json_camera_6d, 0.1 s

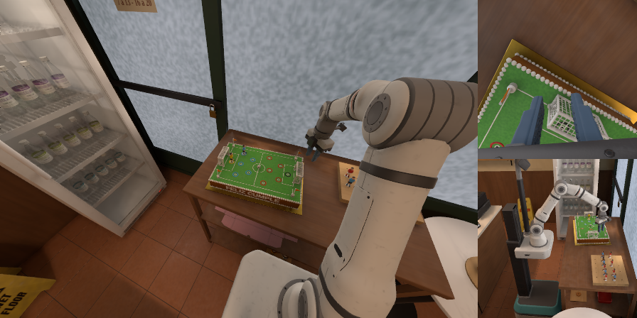R 334 -14 733, 0 69 72, 33 68 -65, 29. Base. Camera 679, 0 -69 -72
{"arm": {"position": [0.334, -0.014, 0.733], "rotation": [0.943, -0.237, 0.232, 0.332, 0.681, -0.652], "gripper": 0.029}, "base": [0.000, 0.000, 0.000]}

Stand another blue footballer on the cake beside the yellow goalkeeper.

{"arm": {"position": [0.399, 0.011, 0.724], "rotation": [0.994, -0.077, 0.080, 0.111, 0.718, -0.687], "gripper": 0.029}, "base": [0.000, 0.000, 0.000]}
